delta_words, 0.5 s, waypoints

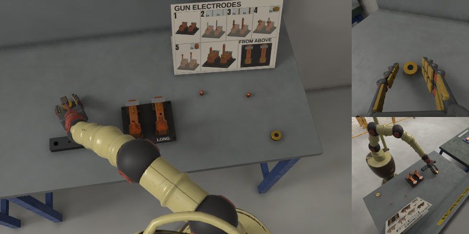R -431 1396 642, -39 65 65, 86 0 51, 62. Camera 1428, 0 92 39, 100 0 0

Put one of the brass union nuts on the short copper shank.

R down 4 away 2 tipaway 0
